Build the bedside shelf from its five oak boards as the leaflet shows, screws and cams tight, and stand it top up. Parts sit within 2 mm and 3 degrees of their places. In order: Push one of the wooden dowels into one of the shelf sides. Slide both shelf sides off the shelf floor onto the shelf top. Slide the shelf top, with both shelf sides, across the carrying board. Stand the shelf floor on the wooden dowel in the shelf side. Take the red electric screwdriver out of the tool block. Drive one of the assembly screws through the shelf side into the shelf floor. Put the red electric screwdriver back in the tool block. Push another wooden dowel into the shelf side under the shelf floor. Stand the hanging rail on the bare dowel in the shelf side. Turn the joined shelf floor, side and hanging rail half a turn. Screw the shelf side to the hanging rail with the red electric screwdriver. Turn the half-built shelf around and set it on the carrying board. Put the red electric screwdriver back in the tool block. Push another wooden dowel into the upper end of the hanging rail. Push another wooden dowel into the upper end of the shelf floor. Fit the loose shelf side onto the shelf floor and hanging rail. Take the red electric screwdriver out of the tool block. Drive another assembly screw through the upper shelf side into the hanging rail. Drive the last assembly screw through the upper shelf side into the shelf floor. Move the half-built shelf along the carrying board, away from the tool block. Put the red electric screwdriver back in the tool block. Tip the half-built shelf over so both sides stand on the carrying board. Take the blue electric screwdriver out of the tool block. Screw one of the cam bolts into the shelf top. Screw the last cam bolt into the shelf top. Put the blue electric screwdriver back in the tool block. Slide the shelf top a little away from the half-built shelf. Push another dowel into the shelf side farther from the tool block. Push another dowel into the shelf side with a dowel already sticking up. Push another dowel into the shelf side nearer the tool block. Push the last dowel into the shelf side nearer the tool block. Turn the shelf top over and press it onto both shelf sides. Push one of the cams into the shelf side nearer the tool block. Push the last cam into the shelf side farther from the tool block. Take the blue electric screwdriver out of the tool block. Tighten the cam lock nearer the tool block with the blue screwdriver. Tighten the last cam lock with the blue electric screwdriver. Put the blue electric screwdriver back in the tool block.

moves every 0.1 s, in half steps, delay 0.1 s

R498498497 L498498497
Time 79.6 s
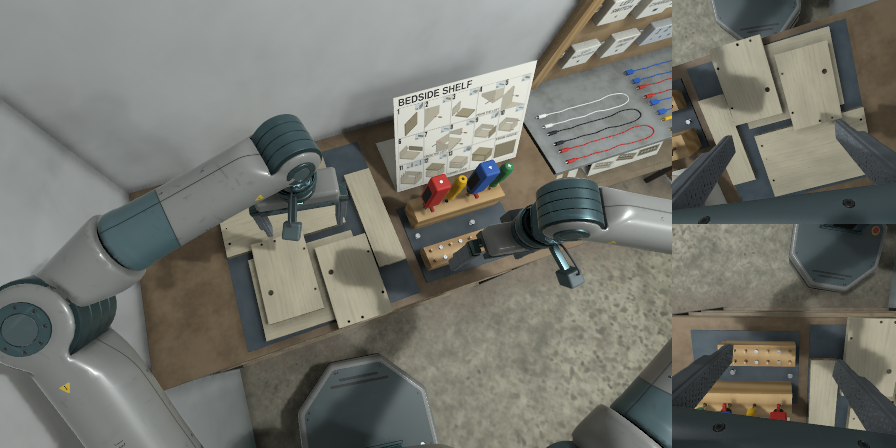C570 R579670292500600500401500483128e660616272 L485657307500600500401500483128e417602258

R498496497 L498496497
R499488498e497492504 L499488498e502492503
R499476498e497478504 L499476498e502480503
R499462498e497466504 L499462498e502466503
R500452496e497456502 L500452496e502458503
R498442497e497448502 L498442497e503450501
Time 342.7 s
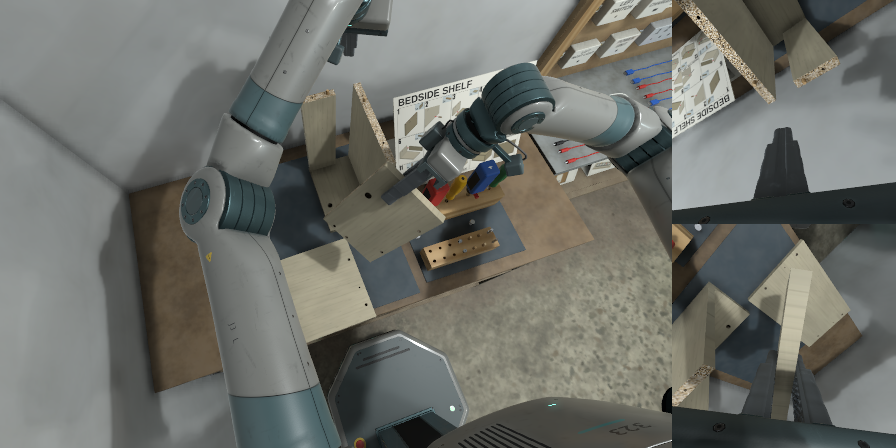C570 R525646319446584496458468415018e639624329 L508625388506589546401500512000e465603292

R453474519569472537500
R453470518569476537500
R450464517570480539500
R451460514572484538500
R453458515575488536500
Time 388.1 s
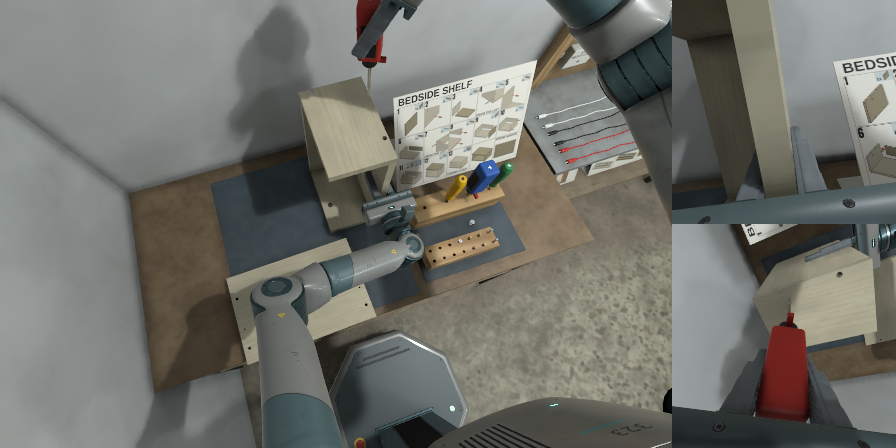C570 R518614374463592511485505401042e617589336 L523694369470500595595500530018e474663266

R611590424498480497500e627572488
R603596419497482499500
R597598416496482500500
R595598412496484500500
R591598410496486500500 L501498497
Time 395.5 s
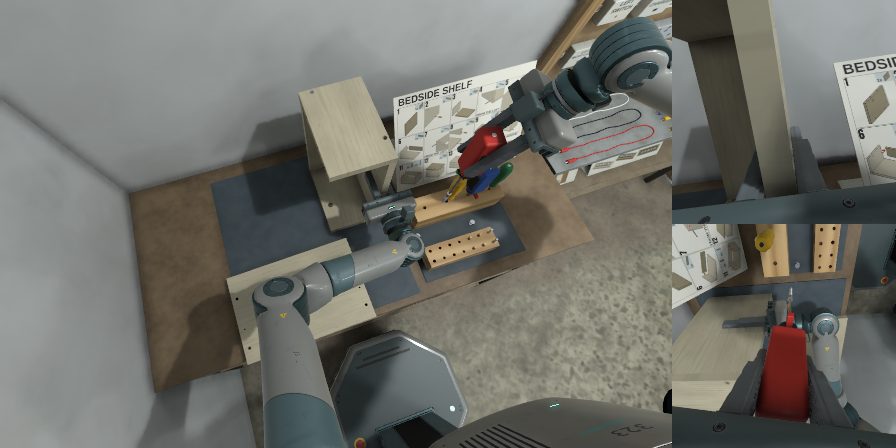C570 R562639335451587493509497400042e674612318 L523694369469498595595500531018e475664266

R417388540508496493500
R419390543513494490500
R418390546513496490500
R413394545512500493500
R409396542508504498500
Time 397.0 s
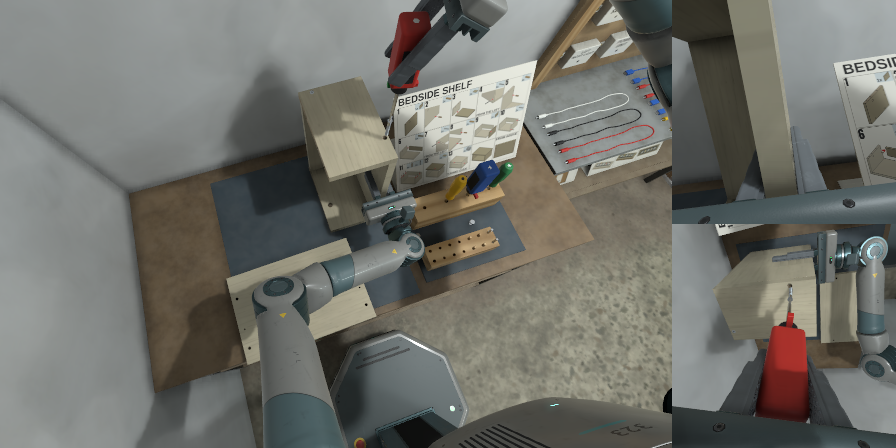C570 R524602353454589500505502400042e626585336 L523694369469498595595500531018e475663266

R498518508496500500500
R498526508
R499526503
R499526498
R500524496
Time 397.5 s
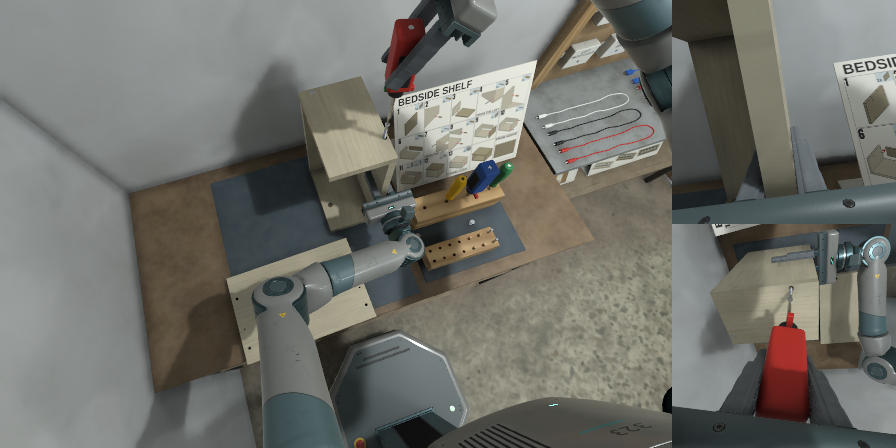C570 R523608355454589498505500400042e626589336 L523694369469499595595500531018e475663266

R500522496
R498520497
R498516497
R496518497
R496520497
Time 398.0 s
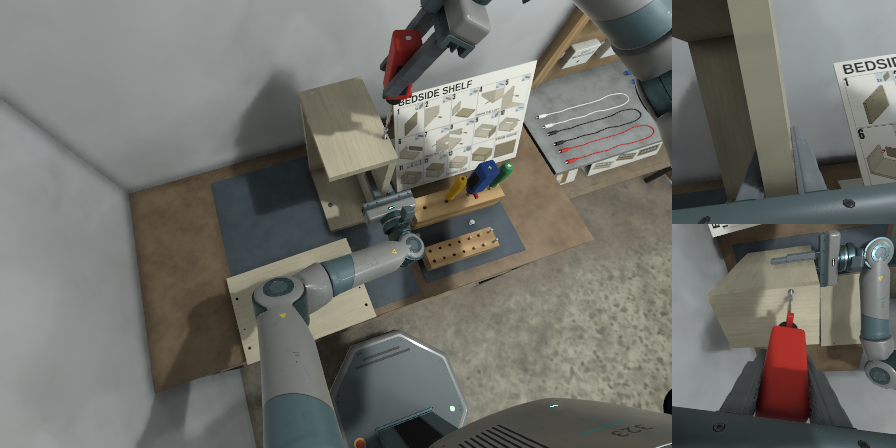C570 R523611355454589498505501400042e626591336 L523694369469498595595500531018e475663266

R496522497
R496522497
R497524499
hold
R496524500
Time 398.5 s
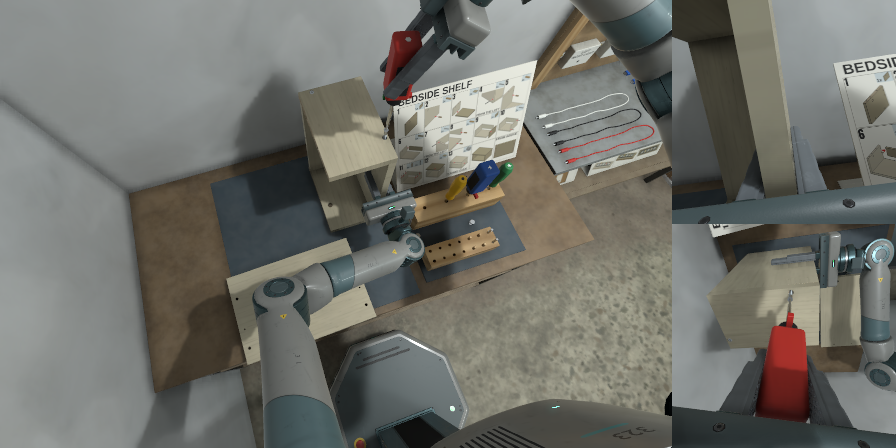C570 R523611355454589498505501400042e626591336 L523694369469498595595500531018e475663266

R495524498
R495524498
R495524498
hold
R495524498
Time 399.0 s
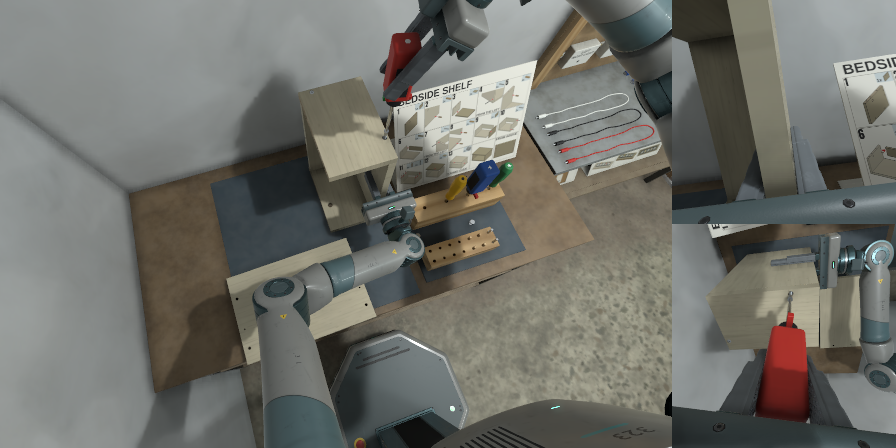C570 R523612355455589498506501400042e626591336 L523694369469498595595500531018e475663266

hold
R495524498
hold
R496524500
hold
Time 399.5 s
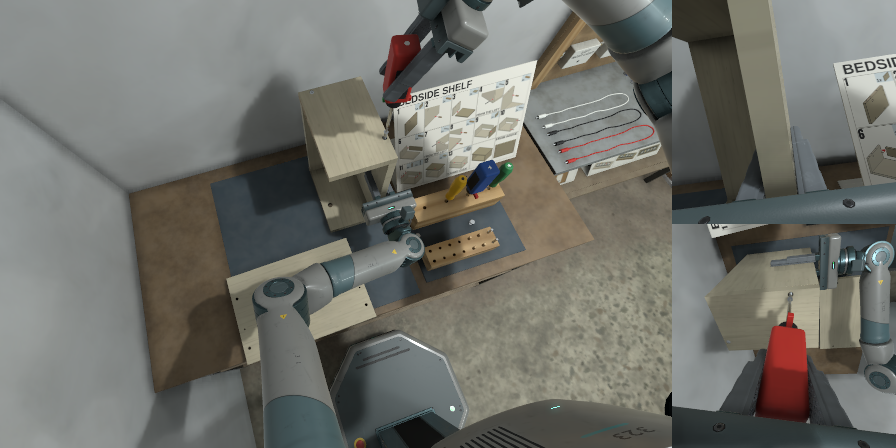C570 R523613355455589498506501400042e626592336 L523694369469498595595500531018e475663266

R496524500
hold
R495524498
hold
R496524500
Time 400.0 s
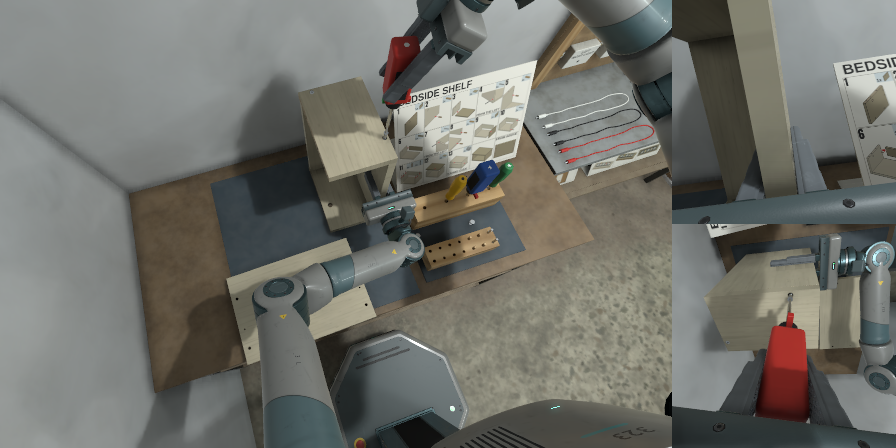C570 R523614355455589498507501400042e626592336 L523694369470498595595500530018e475663266

hold
R496524500
hold
R496524500
R496524500
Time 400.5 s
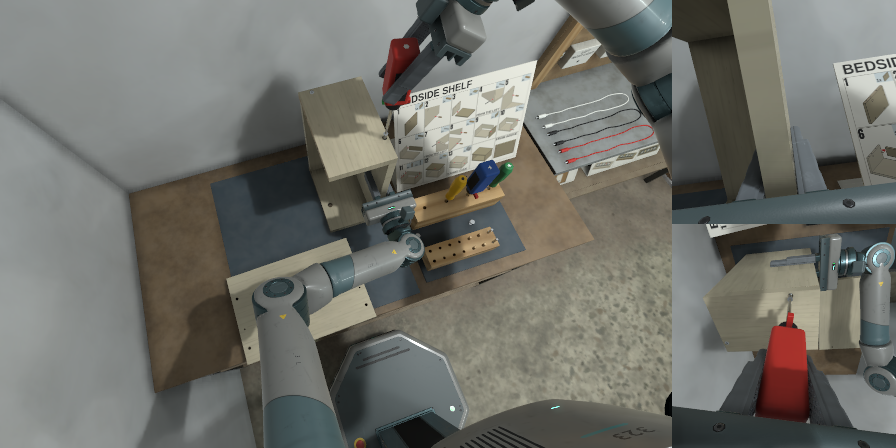C570 R523615355455589497507500400042e626593336 L523694369470498595595500530018e475663266

R496524500
R496524500
R496524500
R496524500
R496524500
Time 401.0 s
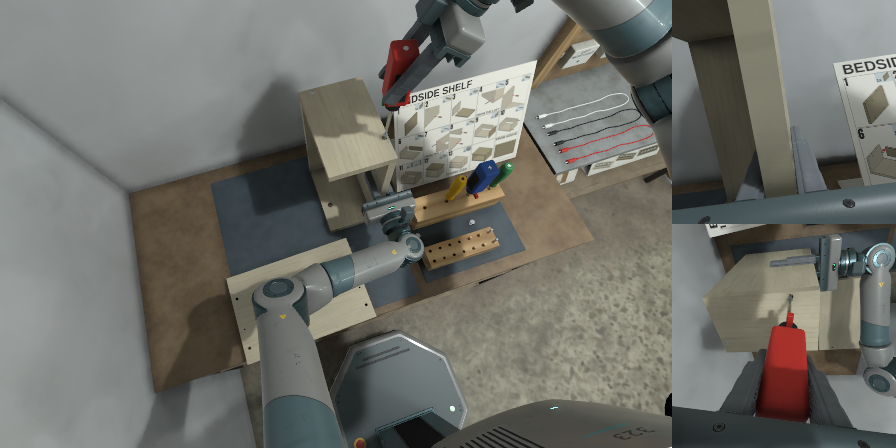C570 R523615354455589497507500400042e626593336 L523694369470498595595500530018e475663266

R496524500
R496524500
R496524500
R496524500
R496524500
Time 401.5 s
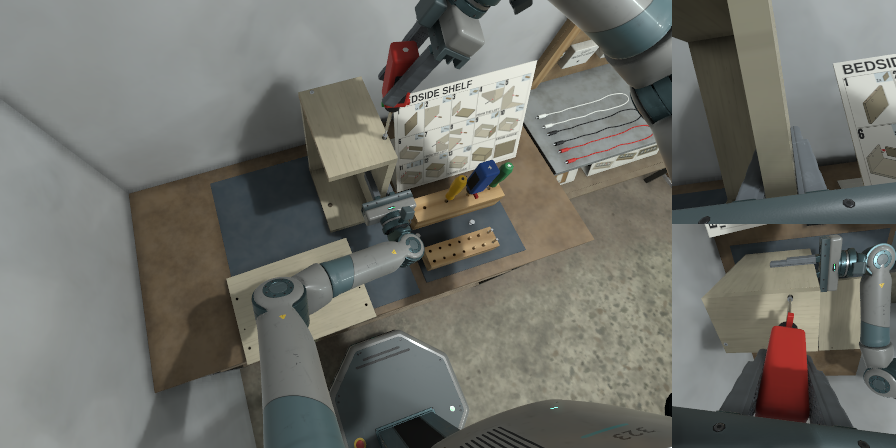C570 R523616354455589497507500400042e626594336 L523694369470498595595500530018e475663266

R496526500
hold
hold
hold
hold
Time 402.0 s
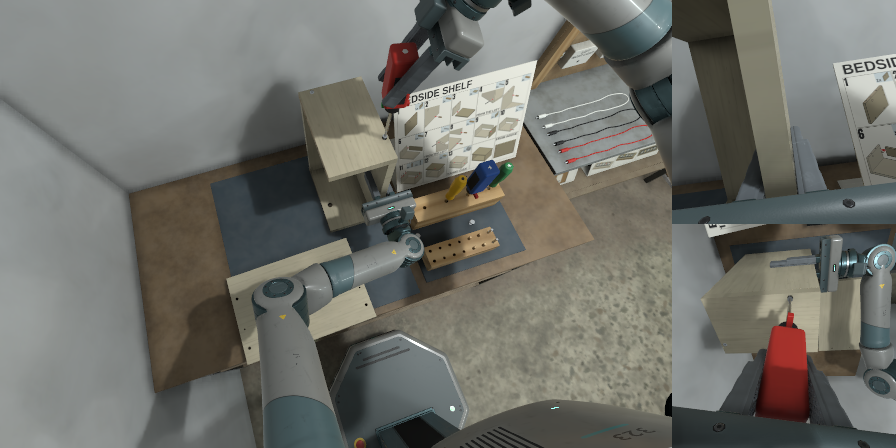C570 R523617354455589497508500400042e626594336 L523694369470498595595500530018e475663266

hold
hold
hold
R496518500499508503500
R496518500
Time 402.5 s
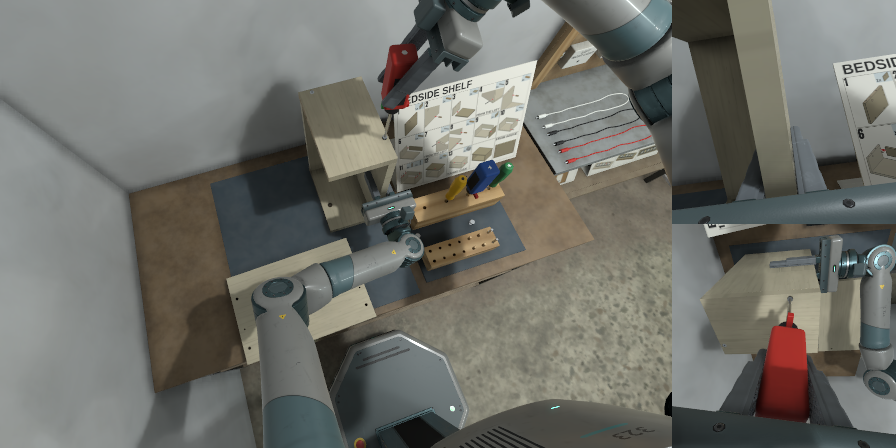C570 R523617354455589497508500400042e626595336 L523694369470498595595500530018e475663266

R496518500
R496518500
R496518500
R496518500
R496520500
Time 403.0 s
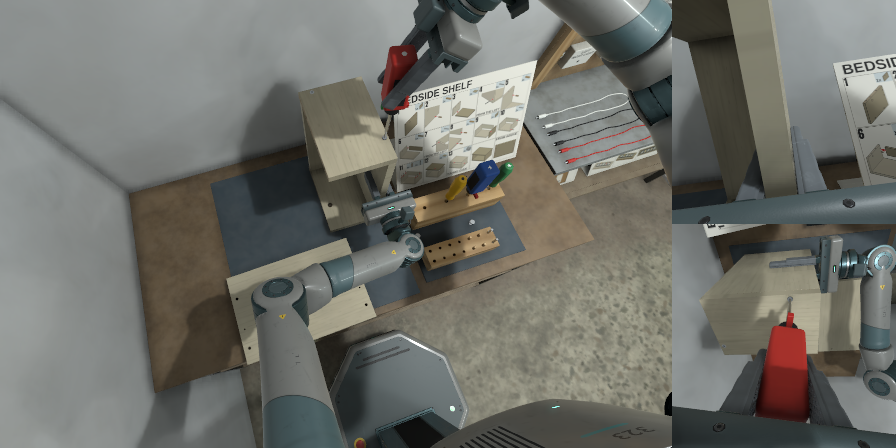C570 R523618354455589496508500400042e626595336 L523694369470498595595500530018e475663266

hold
R496520500
R496520500
R494520501
R494520501
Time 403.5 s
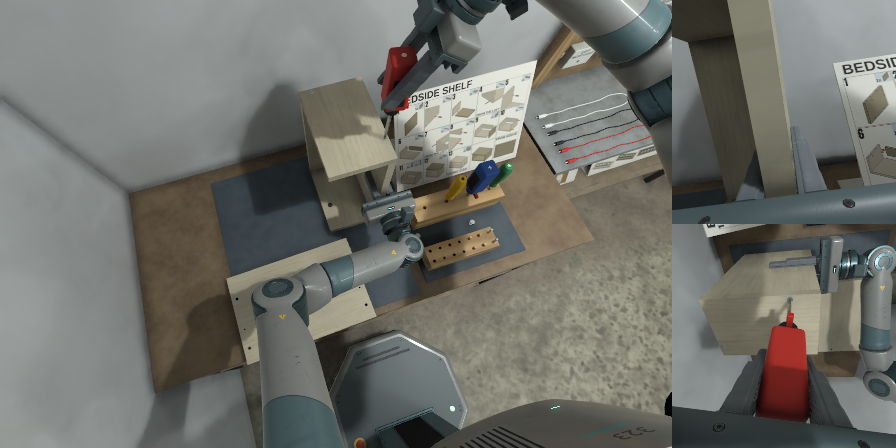C570 R523618354455589496509500400042e626595336 L523694369470498596596500530018e474663266

R494522501
hold
R496524500
hold
hold
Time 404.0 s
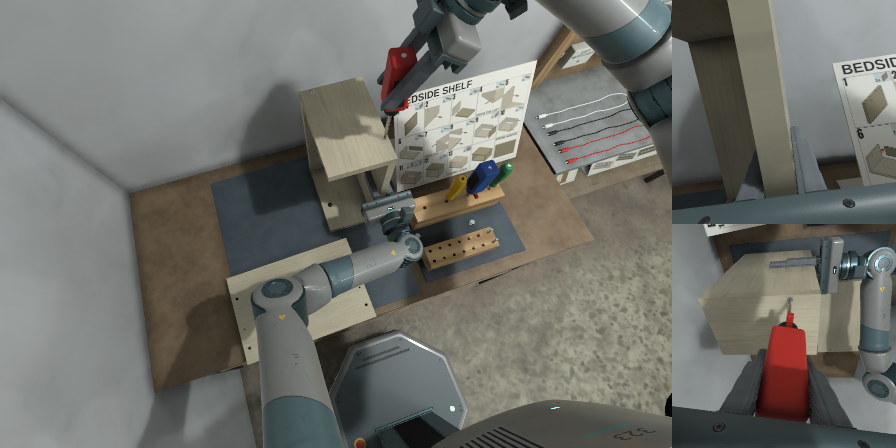C570 R523618354455589496509501400042e626595336 L523694369471498596596500529018e474663266

R495526503
hold
hold
R496518500498508501500
R497512499498506501500
R499504498500504500500
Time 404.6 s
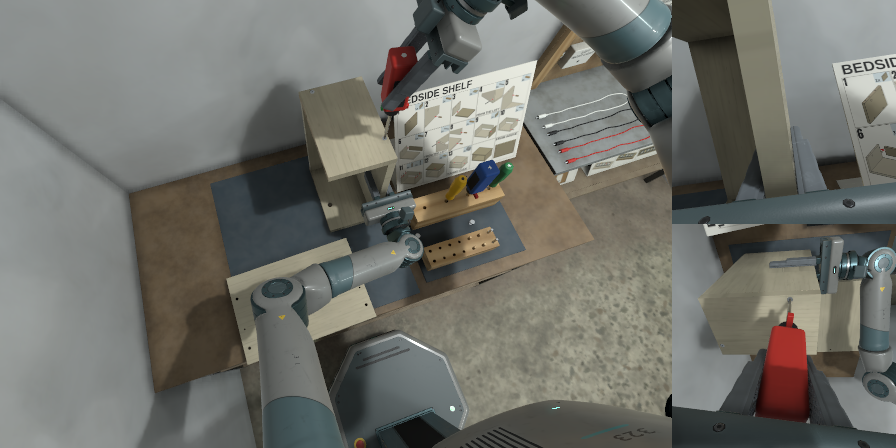C570 R523618354455589496509500400042e626595336 L523694369471498596596500529018e474663266

R500498496501502502500
R500496496
hold
hold
R501486497
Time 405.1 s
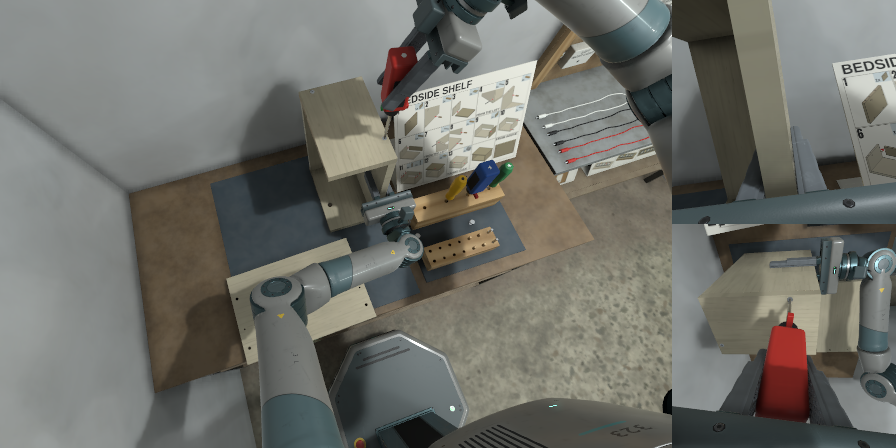C570 R523618354455589496510501401042e627595336 L523694369471499596596500529018e474663266

R500474496
R500456496
R500436496
R500438496
R500444496
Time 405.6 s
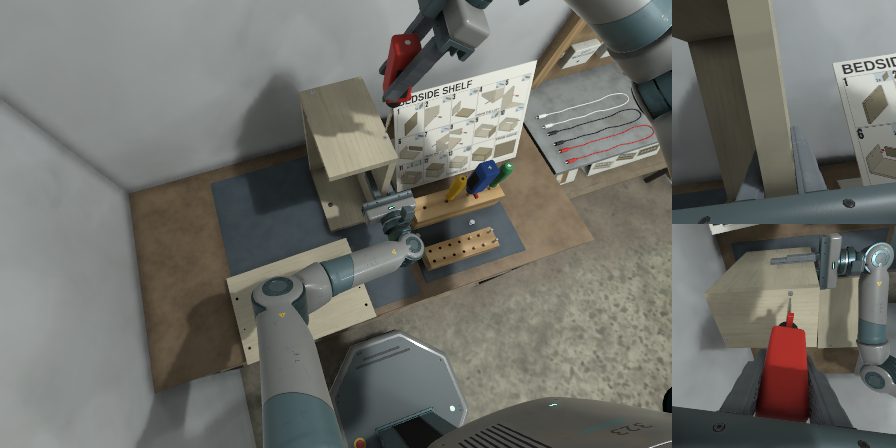C570 R523610354454589497509501400042e626591336 L523694369470499595595500530018e475663266

R500458496
hold
hold
hold
hold
hold
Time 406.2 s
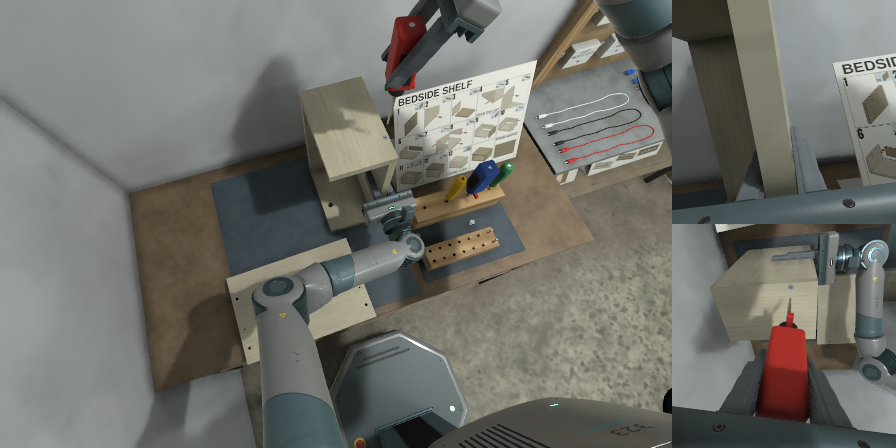C570 R523605354454589496509500400042e624588336 L523694369470499595595500530018e475663266

hold
L497500499 B499499500
L492500502 B497498500
L488498507 B494496500
L484500509 B492495500
L482498513 B491494500
L480500514 B490493500
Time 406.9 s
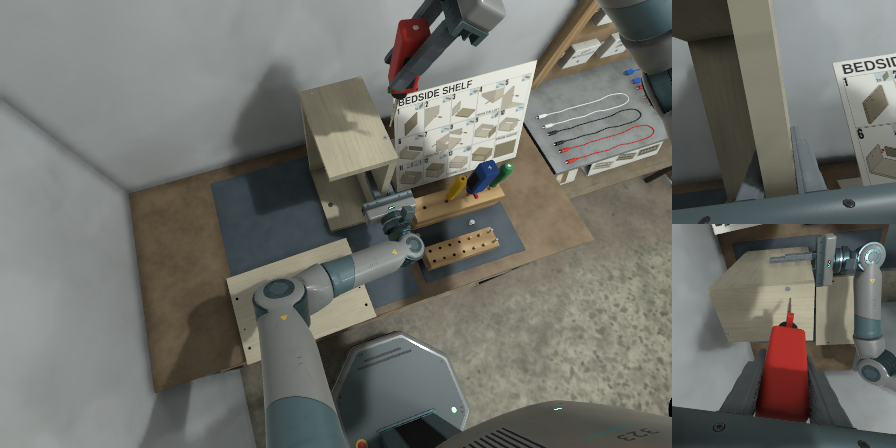C570 R526605352454589496509500400042e627588334 L523694369470499595595500530018e476663264

L477500515 B489492500
R501496497 L475500516 B488491500
L475500516 B487491500
L476500518 B487491501
L478500517e490484510 B488492500
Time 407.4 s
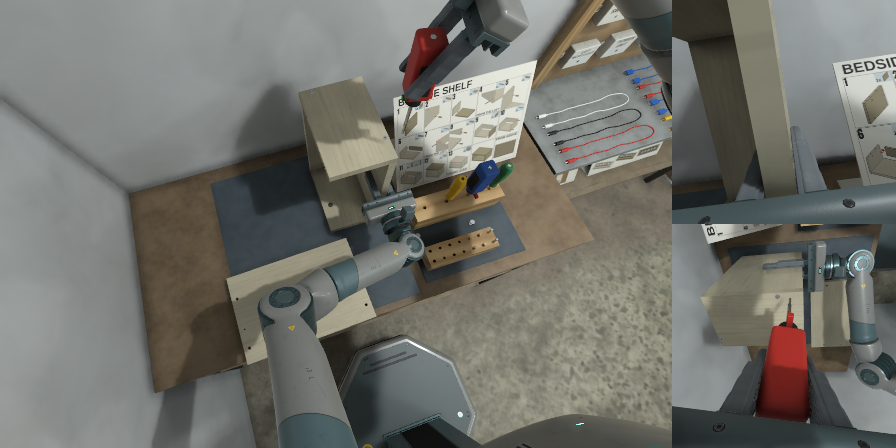C570 R532605348454589496509500400042e634588329 L523694369470499595595500530018e480661260

L477500515 B489492500
L478500515 B490493500
L482498513 B491494500
L484498509 B493495500
L490500506 B495496500
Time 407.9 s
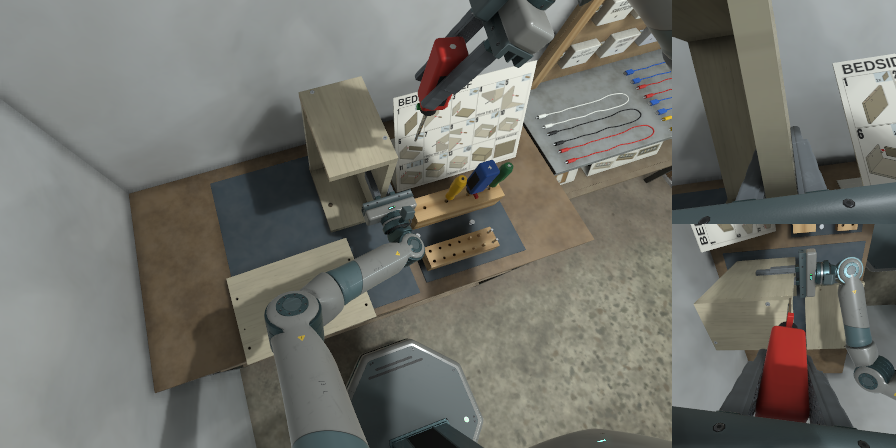C570 R537605344454589496509500400042e638588325 L523694369470499595595500530018e483659257

L495500503 B497498500
hold
hold
hold
hold
